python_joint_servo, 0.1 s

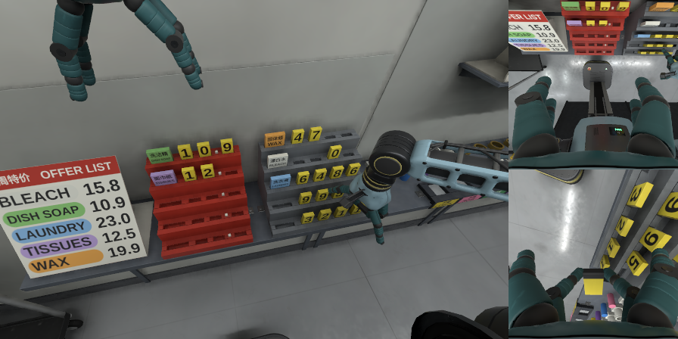R joints 99 83 -116 125 76 -78 26, 374 -345 937, 3 -8 -100, 95 31 0, 112, tips 18 -84 121, 19 84 122, -19 22 132, -19 -21 132. L joints 153 15 -123 77 -31 98 -42, 418 68 1319, 0 0 -100, 0 -100 0, 112, tips 19 66 131, 19 -66 131, -19 -66 131, -19 66 131. Torso joints 752. Base. Head -11 49. Camera 130 -17 1450, 65 -13 -75, -20 -98 0
right.servo_j([1.724, 1.445, -2.017, 2.177, 1.330, -1.353, 0.450])
right.gripper.move(0.112)
right.move_thumb(0.018, -0.084, 0.121)
right.move_index(0.019, 0.084, 0.122)
right.move_middle(-0.019, 0.022, 0.132)
right.move_ring(-0.019, -0.021, 0.132)
left.servo_j([2.671, 0.256, -2.139, 1.351, -0.534, 1.705, -0.725])
left.gripper.move(0.112)
left.move_thumb(0.019, 0.066, 0.131)
left.move_index(0.019, -0.066, 0.131)
left.move_middle(-0.019, -0.066, 0.131)
left.move_ring(-0.019, 0.066, 0.131)
torso.move(0.752)
base.move(0.000, 0.000, 0.000)
head.move(-0.201, 0.849)

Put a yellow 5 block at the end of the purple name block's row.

right.servo_j([1.719, 1.484, -2.000, 2.100, 1.358, -1.365, 0.558])
right.move_middle(-0.019, 0.008, 0.128)
right.move_ring(-0.019, -0.008, 0.128)
head.move(-0.200, 0.847)
